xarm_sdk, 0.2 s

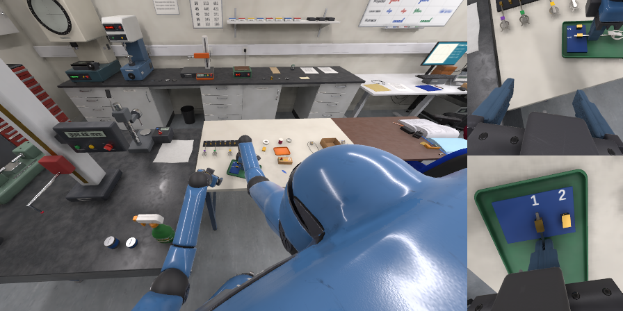R 568 -521 18, 1 0 -100, 57 -82 1, 2. L 554 -282 140, 47 -49 -74, -85 -48 -22, 94. Camera 94 -52 793, 55 -45 -71, -63 -77 0
right.set_servo_cartesian([567.7, -521.4, 18.2, 179.6, -0.3, 34.5])
right.set_gripper_position(20)
left.set_servo_cartesian([554.1, -282.3, 140.3, -163.5, -39.9, -71.3])
left.set_gripper_position(850)

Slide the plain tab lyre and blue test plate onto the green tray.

right.set_servo_cartesian([567.1, -520.9, 17.8, 179.6, -0.3, 34.4])
right.set_gripper_position(255)
left.set_servo_cartesian([554.1, -282.4, 140.4, -163.5, -39.9, -71.3])
